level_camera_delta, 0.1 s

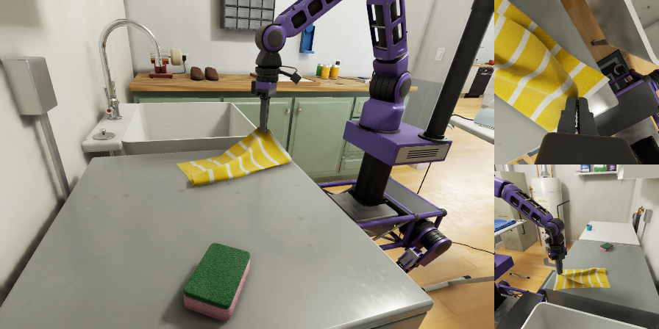R 61 233 744, 1 100 1, 37 -1 93, 2. Camera 319, 2 44 90, 100 -5 0

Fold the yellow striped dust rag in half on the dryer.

R500527512500500500498
